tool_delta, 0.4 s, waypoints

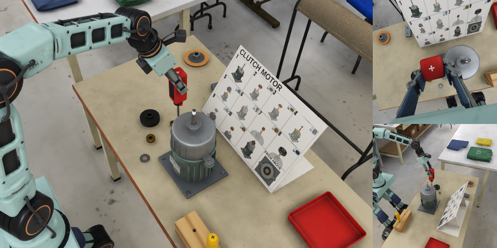R -26 790 774, 34 91 22, 54 0 -84, 41. Base. Camera 1130, 0 79 62, 100 0 0

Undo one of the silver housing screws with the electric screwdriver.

R496500509500500500487
